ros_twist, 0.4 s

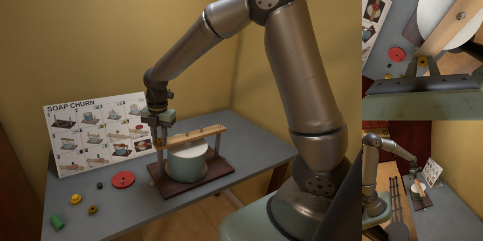R 450 228 999, -1 -1 -100, -74 -68 1, 26. Camera -114 441 1401, 78 -41 -47, -46 -89 1

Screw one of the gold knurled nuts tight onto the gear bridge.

twist: {linear: {x: 0.000, y: -0.002, z: 0.000}, angular: {x: 0.00, y: -0.03, z: -1.97}}
gripper: {position: 0.000}
